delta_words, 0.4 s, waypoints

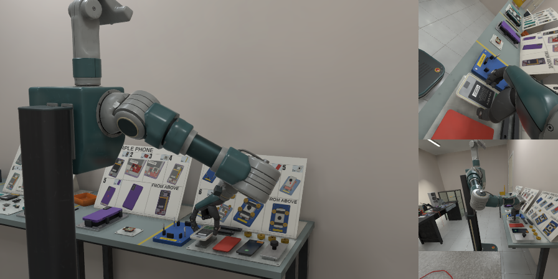R -14 513 1379, 0 100 0, -90 0 44, 54, tips 15 12 124, 23 81 125, 6 81 125, -10 40 59, -21 40 54. Base. Camera 561, 0 14 99, 100 0 0

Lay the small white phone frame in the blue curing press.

R left 51 up 26 away 49 tipaway 0 close 15t501515498i499492499m500493498r499502497l500502497 B500500500
